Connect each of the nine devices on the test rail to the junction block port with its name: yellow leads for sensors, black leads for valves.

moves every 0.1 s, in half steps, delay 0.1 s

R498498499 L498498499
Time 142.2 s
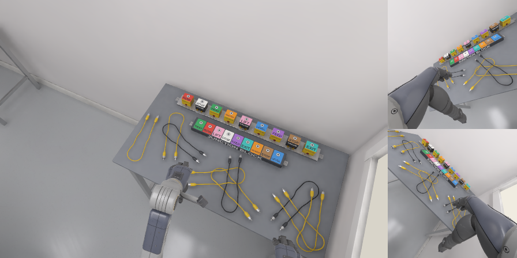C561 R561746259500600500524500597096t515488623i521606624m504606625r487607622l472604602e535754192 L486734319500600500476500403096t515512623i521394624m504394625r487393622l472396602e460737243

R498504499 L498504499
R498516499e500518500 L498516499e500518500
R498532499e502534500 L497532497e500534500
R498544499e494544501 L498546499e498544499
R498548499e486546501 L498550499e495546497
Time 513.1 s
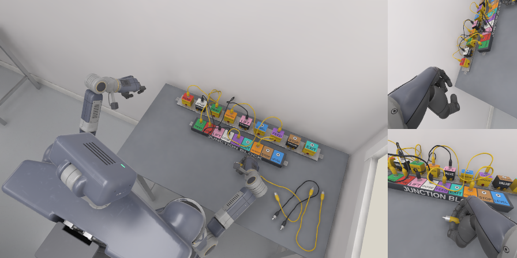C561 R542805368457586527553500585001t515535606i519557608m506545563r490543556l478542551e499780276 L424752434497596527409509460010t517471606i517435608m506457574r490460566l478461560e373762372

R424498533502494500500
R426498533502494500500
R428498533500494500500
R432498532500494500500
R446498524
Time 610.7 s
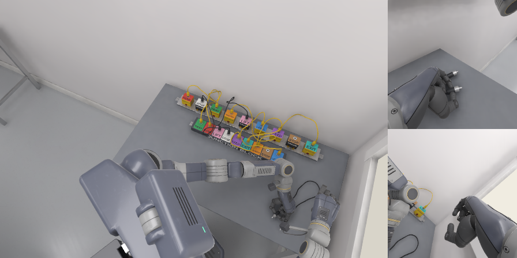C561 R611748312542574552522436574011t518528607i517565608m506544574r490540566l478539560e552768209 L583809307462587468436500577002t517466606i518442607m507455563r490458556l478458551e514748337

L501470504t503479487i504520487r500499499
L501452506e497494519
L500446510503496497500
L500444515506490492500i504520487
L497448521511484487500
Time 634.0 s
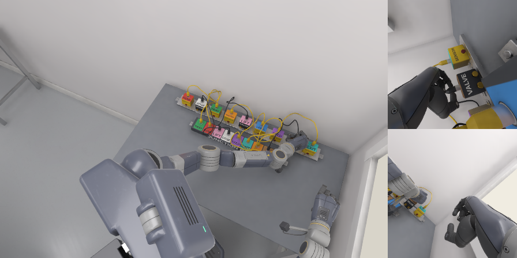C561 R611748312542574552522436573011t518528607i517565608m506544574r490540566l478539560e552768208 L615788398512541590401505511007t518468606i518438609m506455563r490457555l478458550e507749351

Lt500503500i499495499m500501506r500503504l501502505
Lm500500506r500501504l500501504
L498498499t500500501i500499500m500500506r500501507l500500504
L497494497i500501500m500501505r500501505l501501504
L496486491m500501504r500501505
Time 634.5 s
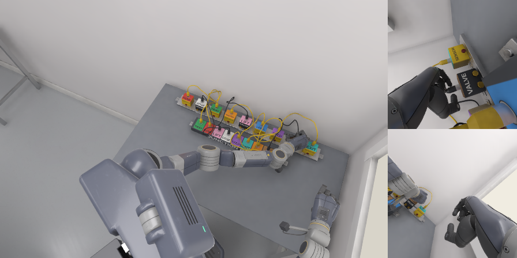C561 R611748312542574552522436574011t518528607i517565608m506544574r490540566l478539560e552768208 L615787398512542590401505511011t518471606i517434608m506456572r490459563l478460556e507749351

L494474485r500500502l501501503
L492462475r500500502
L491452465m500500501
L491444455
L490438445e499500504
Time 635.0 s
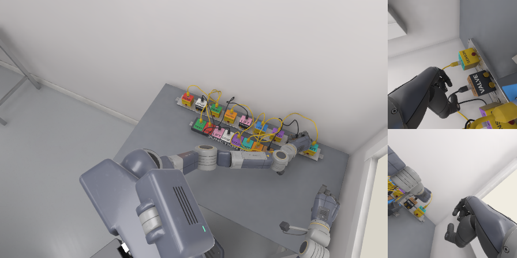C561 R611748312542574552522436574011t518528607i517565608m506544574r490540566l478539560e552768208 L614777390513542590401505511011t518471607i517435608m506457574r490460566l479461559e504751352

L490432443
L488428445496500501500
L489436455488500501500
L490452469478500501500
L491466482470500503500
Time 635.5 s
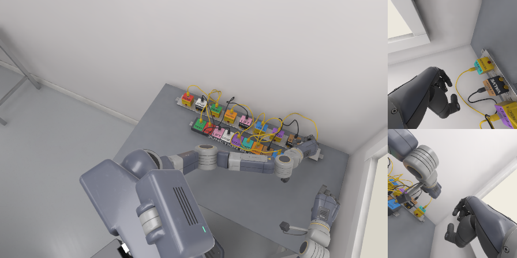C561 R611748312542574552522436573011t518528607i517565608m506544574r490540566l478539560e552768208 L612760376512553584401506511011t518471607i517435608m506457574r490460566l479461559e505750353

L491474488470502503500
L492482492476502502500
L493488498486500501500
L496494499494500501500
hold
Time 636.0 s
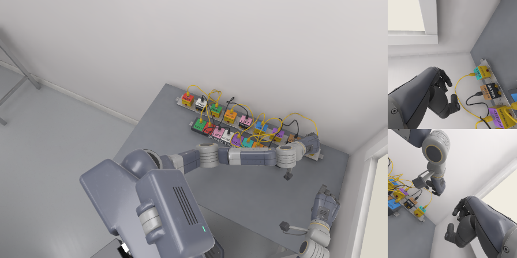C561 R611748312542574552522436574011t518528607i517565608m506544574r490540566l478539560e552768208 L611757374512565575401505511011t518471607i517435608m506457574r490460566l479461559e506747354

hold
hold
hold
hold
hold
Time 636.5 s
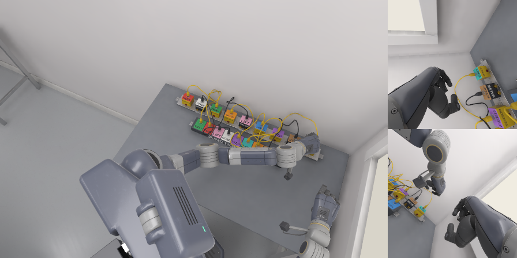C561 R611748312542574552522436574011t518528607i517565608m506544574r490540566l478539560e552768208 L611757374512565575401505511011t518471607i517435608m506457574r490460566l479461559e506747354

hold
hold
hold
hold
hold
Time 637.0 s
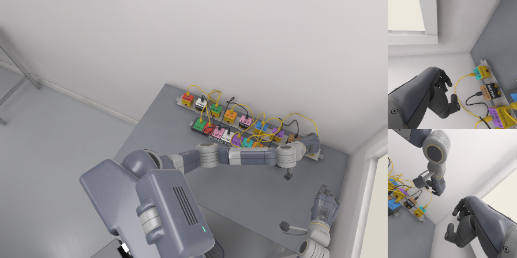C561 R611748312542574552522436574011t518528607i517565608m506544574r490540566l478539560e552768208 L611757374512565575401505511011t518471607i517435608m506457574r490460566l479461559e506747354

done
